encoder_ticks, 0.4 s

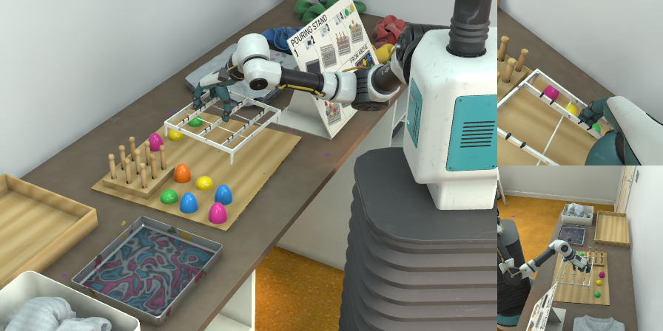R joints 7 48 111 22 -82 47, 467 -471 125, 4 -1 -100, 83 -55 4, 66, tips 15 6 125, 23 87 125, 7 87 125, -10 41 57, -22 41 52. Torso joints 340. Base. Camera 423 1125 1025, -3 -83 -56, -100 3 0
2131,2589,3314,2299,1117,2586,66,15,6,125,23,87,125,7,87,125,-10,41,57,-22,41,52,340,0,0,2048

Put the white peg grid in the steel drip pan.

2259,2375,3299,2022,957,2613,51,17,37,120,23,73,125,5,72,123,-10,42,56,-21,41,52,340,0,0,2048
